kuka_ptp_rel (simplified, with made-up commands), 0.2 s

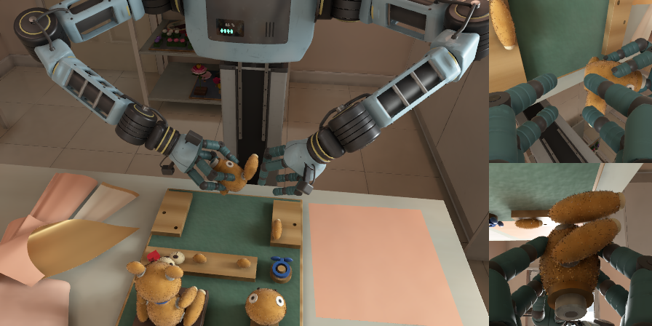R joints 74 54 -103 113 -54 27 22, 394 -14 112, -1 84 -54, -100 0 1, 34, tips 19 -25 130, 19 25 130, -19 26 130, -19 -25 130. L joints 96 51 -114 105 -52 51 -61, 422 88 133, -17 -60 -78, -1 -79 61, 24, tips 19 20 131, 19 -20 131, -19 -20 131, -19 20 131. Torso joints 674. Base. Camera 991 94 676, -75 -9 -66, -11 99 0

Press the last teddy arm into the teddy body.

R: PTP_REL {A1 0.04, A2 0.00, A3 -0.04, A4 0.05, A5 -0.05, A6 -0.04, A7 0.07}
R: GRIP(19.1)
L: PTP_REL {A1 5.06, A2 -10.74, A3 -4.86, A4 -3.29, A5 -9.44, A6 4.05, A7 13.52}
L: GRIP(24.2)
